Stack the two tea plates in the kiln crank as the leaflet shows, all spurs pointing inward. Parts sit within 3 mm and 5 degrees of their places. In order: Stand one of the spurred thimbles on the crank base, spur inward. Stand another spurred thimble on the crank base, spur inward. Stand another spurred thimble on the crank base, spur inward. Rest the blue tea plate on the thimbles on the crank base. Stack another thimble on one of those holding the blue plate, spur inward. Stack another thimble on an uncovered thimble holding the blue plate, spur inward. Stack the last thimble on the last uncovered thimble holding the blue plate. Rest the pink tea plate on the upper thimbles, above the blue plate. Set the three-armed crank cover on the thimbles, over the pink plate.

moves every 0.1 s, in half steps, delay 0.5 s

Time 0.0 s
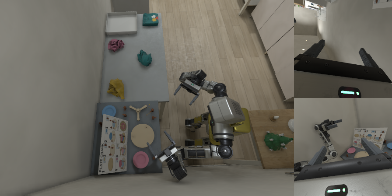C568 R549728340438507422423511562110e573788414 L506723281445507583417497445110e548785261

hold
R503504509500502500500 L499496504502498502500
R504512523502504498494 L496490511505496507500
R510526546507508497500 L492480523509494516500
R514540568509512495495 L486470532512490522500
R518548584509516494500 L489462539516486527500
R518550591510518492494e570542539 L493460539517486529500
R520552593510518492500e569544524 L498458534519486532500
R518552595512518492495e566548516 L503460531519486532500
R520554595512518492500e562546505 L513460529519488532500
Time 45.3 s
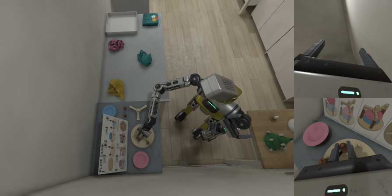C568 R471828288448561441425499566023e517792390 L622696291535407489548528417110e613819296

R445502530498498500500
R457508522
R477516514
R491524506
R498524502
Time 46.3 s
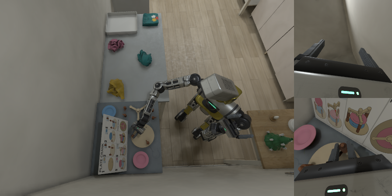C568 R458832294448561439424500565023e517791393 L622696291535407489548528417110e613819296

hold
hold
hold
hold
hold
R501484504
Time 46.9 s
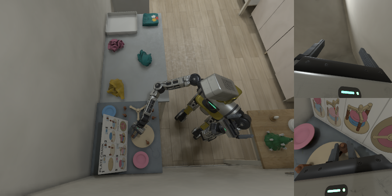C568 R459833294448561440424500565038e517792393 L622696291535407489548528417110e613819296

R504468509
R505456515e490476520
R501458525502502498500
R491470545503506496500
R480490567505508495500
R470500586505510495500
R466502597505512495500
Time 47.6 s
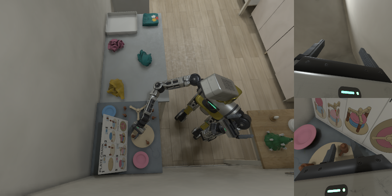C568 R459830295448561439424500565046e517791394 L622696291535407489548528417110e613819296

R465502601506514493500
R467502601506514493500
R465502601506514493500
R465504601506514493500
R467504600506512493500
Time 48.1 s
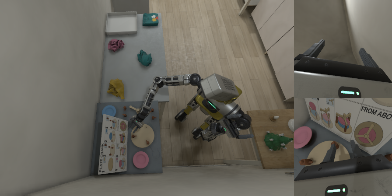C568 R456824309447564444428500569046e516786405 L622696291535407489548528417110e613819296

R467502600506512493500
R468506596505512495500
R470512586505512495500
R479518561503508495500
R488520536503506496500
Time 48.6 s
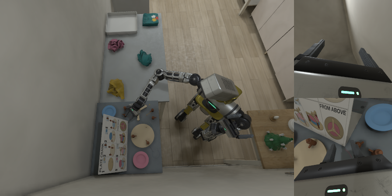C568 R446824337445570455437501578046e518781421 L622696291535407489548528417110e613819296

R495514515
hold
R500500500
hold
R500502500
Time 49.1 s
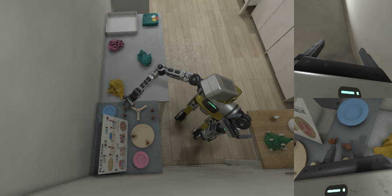C568 R439827360444575463445501584046e521777429 L622696291535407489548528417110e613819296

R496514499
R491530496
R489538496e495508485
R491534496500500502500
R495518497
R498508500
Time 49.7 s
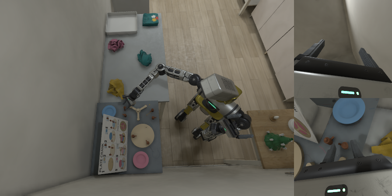C568 R438829362444575465447500585046e521778430 L622696291535407489548528417110e613819296

hold
R500500500500500500460
R500500500500500500460
R500500500500500500465
hold
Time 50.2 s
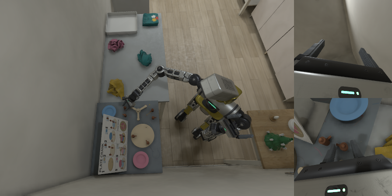C568 R436836361444575465447500585046e520780426 L622696291535407489548528417110e613819296

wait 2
R504484499
R511470494500502500500
R531464478500508500500
R553468460500512500500
R572474449500514500500
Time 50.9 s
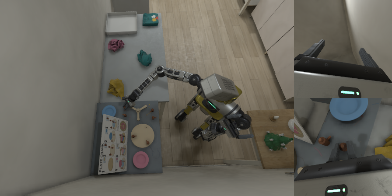C568 R436836361444575465447500585022e520780426 L622696291535407489548528417110e613819296

R583480443500518500500
R588490438498520500500
R588496436498520500500
R588500438500518498500
R588500438500518498500
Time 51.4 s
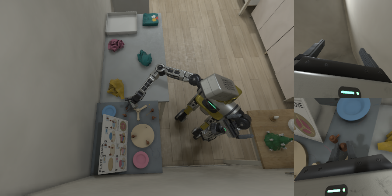C568 R444829355441575468452500588022e521778428 L622696291535407489548528417110e613819296

R588502438500520500500e485526434
R588502438500520500500
R585500442500518500500
R578500447500516500500
R562500457500512500500
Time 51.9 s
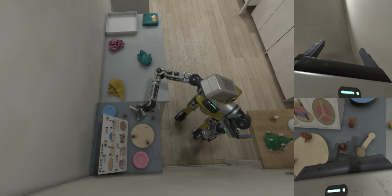C568 R468827339437575479468500595022e519782423 L622696291535407489548528417110e613819296

R541502472500510498500e497502453
R519502488
hold
hold
hold
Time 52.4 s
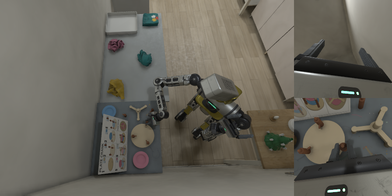C568 R490827323434574489484500599022e517790403 L622696291535407489548528417110e613819296

R489502494e497490495
R476504487e492478490
R467506481500498502500
R465508481
R476514487
R489518494500500500500
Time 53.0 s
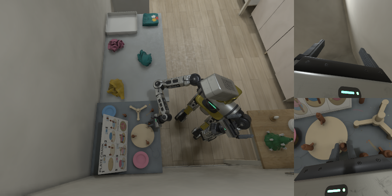C568 R494827321434575491487500599022e517790397 L622696291535407489548528417110e613819296

R498522500
R500520500
R502514500
hold
hold
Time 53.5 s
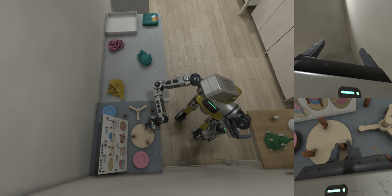C568 R487829317434574491487500599022e516788394 L622696291535407489548528417110e613819296

R500502500500500498524
hold
hold
hold
hold
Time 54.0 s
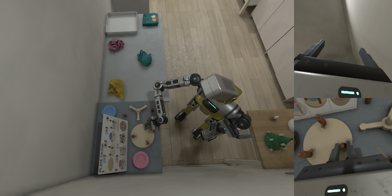C568 R486833317433574491487500599022e516789394 L622696291535407489548528417110e613819296

hold
R504484501
R508466502
R503456505
R494458511
R476472518498498500500
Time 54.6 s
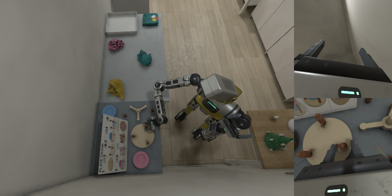C568 R487833317434575491487500599046e516789394 L622696291535407489548528417110e613819296

R463488523496496497500
R466498518491492492500
R478498508484488489500
R485496505479484483500
R487494503476482479500
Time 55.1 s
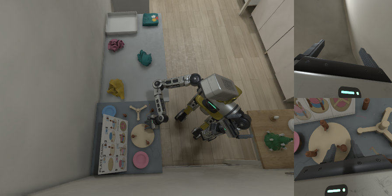C568 R486824318434575491486500599046e515786395 L622696291535407489548528417110e613819296

R485494503476480479500
R487494505476480477500
R487492505477480475500
R487492505477480475500
R487494505479480475500
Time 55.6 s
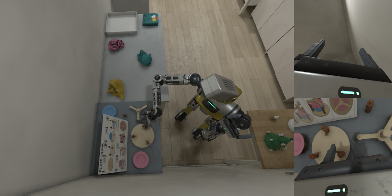C568 R479823322444579474477515596046e515784406 L622696291535407489548528417110e613819296

R489492506479480475500
R486492507479482473500
R482492509477486473500
R478490510473494474500
R475490511470500478500
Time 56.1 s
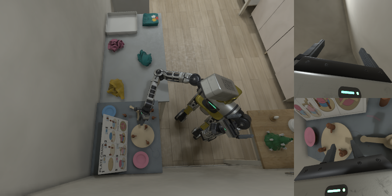C568 R476821323469580448467542585046e517781418 L622696291535407489548528417110e613819296

R471490514467506483500
R467492514466512487500
R464494515467518489500
R467494514469522492500
R467492514468522496500
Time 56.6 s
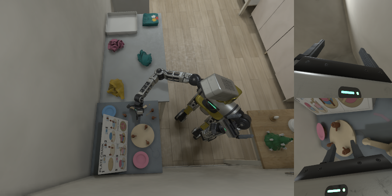C568 R470819325494570429471567568046e518782421 L622696291535407489548528417110e613819296

R465492513468522498500
R464494515470522498500
R464494515471524500500
R462494517473528501500
R461496519475530501504
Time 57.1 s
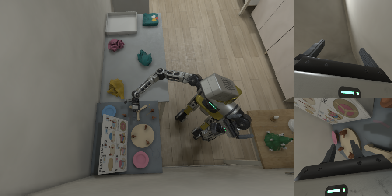C568 R461816329489546412487587547046e522787424 L622696291535407489548528417110e613819296

R463498519482534500500
R465500519486536499503
R468502518492538498500
R470506516496538497504
R470506516501538496500
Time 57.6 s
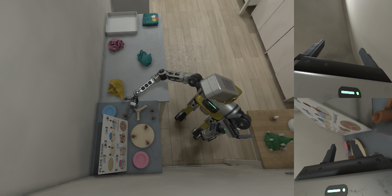C568 R451815334468522408496597524046e526794427 L622696291535407489548528417110e613819296

R472506515503538495504
R474504519503538495500
R475508523502538492503
R475510521502540492500
R478510520502540492504
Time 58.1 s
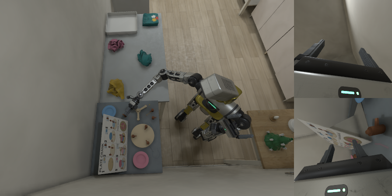C568 R442816338439515422504599515057e529797429 L622696291535407489548528417110e613819296

R480510518502538492500
R478508520502538492504
R478508520500538492500
R480508520500536492500
R475508521499530494500
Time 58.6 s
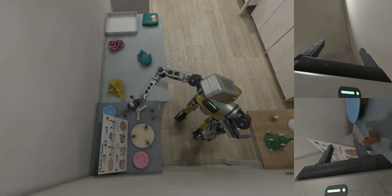C568 R436817343417520449516598513069e523786428 L622696291535407489548528417110e613819296

R467510524499524496500
R463512523498514498500
R467510520500506500503
R481506512
hold
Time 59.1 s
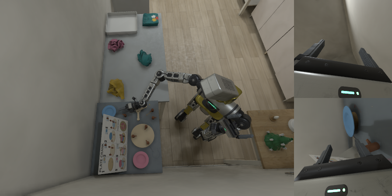C568 R430820349406527479527596507072e520788420 L622696291535407489548528417110e613819296

hold
hold
hold
hold
R492518500500500498500
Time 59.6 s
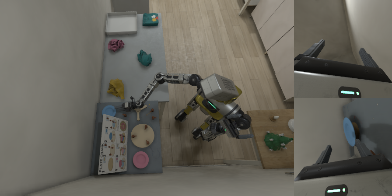C568 R422822354405529488528596504075e519790415 L622696291535407489548528417110e613819296

R482534500
R470536498
R460528496
R460516496
R466506495
R480502498
R492500498
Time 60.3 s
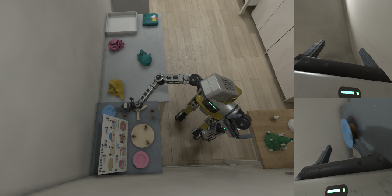C568 R420827353405529488529596504075e519792412 L622696291535407489548528417110e613819296

hold
R500500500500500500460
R500500500500500500460
R500500502500500500460
R500500500500500500465
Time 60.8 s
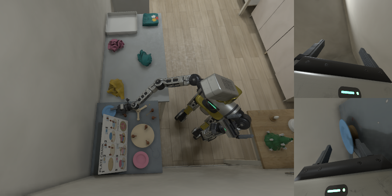C568 R411830352405529488529596504075e518794402 L622696291535407489548528417110e613819296

hold
R502500500
hold
hold
hold
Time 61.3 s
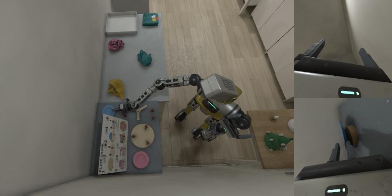C568 R411830353405529488529596504007e518794402 L622696291535407489548528417110e613819296

R504486503
R511472506
R534464515500500502500
R560468527499500506500
R583470531498500508500
R598470528498500508500
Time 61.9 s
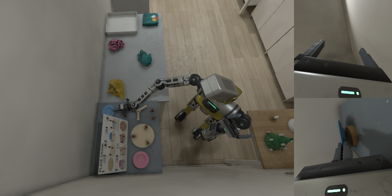C568 R411830353405529488529596504004e518794402 L622696291535407489548528417110e613819296

R606472520498500508500
R606476511498500508500
R606478499498500508500
R607480487499502506500
R601484467499502506500e501508496
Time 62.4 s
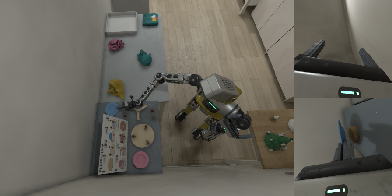C568 R424822358405527488527596503004e521790419 L622696291535407489548528417110e613819296

R591490445501500506500e494528470
R575498421499500506500e489550443
R562502406
R555504401499500504500
R551506400
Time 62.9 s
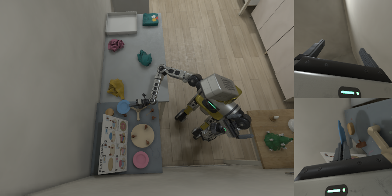C568 R453816360403522488522598502004e526785433 L622696291535407489548528417110e613819296

R551508400499498504500
R549506400499498504500e508538400
R549506400499500504500e513530396
R549506402499500504500e519524398
R547508410
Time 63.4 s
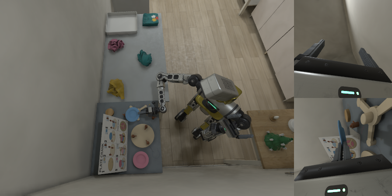C568 R472816339402518489518598502004e524798417 L622696291535407489548528417110e613819296

R540508422500498502500
R527514446
R514518472500500502500
R506512489
hold
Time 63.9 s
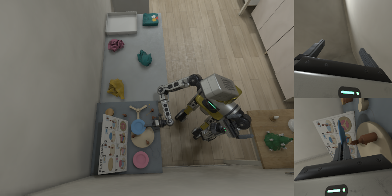C568 R486818312402515489515599502004e527808390 L622696291535407489548528417110e613819296

R500500500
hold
hold
hold
R500510500
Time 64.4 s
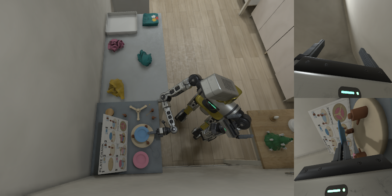C568 R492821300402514489514599502004e532811377 L622696291535407489548528417110e613819296

R500522500
R502530498
R502530500
R500528500
R500524500
R500516500
hold
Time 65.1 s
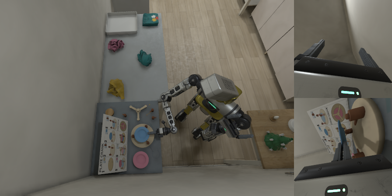C568 R492824300402514488514599502004e533812377 L622696291535407489548528417110e613819296

hold
hold
R500500500500502500529
R500500500500502500540
R498500500500500500532
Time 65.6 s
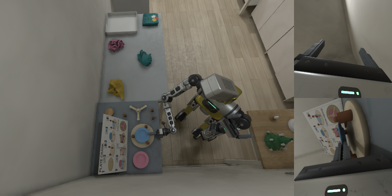C568 R492831300402514488514599502004e535814377 L622696291535407489548528417110e613819296

hold
R500500500
hold
hold
R518498502
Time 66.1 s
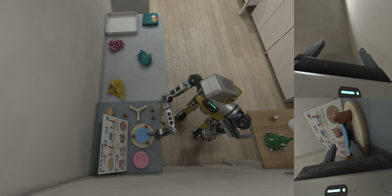C568 R492831300402514489514599501048e535814376 L622696291535407489548528417110e613819296

R536496505
R544490505
R542480504e501500496
R531468508502498498500
R514458511507496495500
R504464521514492491500
R500474529521488486500
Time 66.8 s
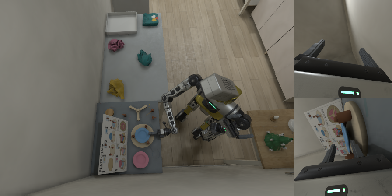C568 R496830300402514489514599502048e535815377 L622696291535407489548528417110e613819296

R501480537526486485500
R502480541528484485500
R501484543530482484500
R499490543532482484500
R499498543531482486500
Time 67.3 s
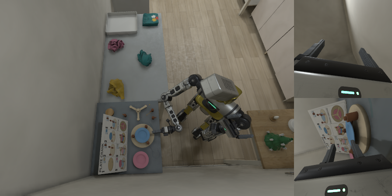C568 R503822303403518486518598508048e533813379 L622696291535407489548528417110e613819296

R501502543531484486500
R501504543533484488500
R501504543533482488500e483466543
R501504545533482490500
R501504545533484490500
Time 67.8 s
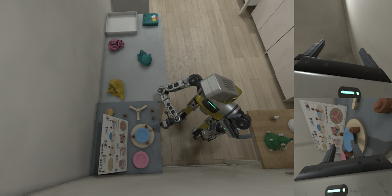C568 R503818314410537479528589536048e526807392 L622696291535407489548528417110e613819296

R501504545534484493500
R501502547534482493500
R501504547534482495500
R501504547533482497500
R501506547535484497500
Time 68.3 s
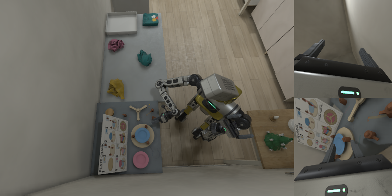C568 R503818326418553478528570566048e521799404 L622696291535407489548528417110e613818296

R501508547535484497500
R501516547535482499500
R499522547535482501500
R499526545533484501500
R500528541530486502500
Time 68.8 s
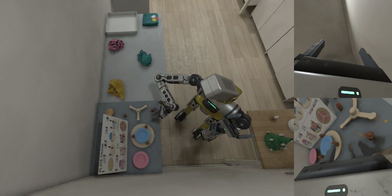C568 R504819339425564484518544588048e520791415 L622696291535407489548528417110e613819296

R499522533524488503500
R500514522516492501500
R500508510508496500500
hold
hold
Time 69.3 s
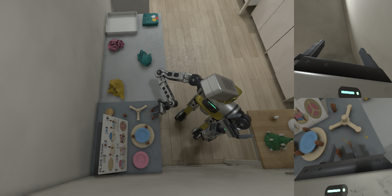C568 R504824351427568493503513599048e521786423 L622696291535407489548528417110e613819296

hold
R496516499
R490534500
R488540500
R488536500
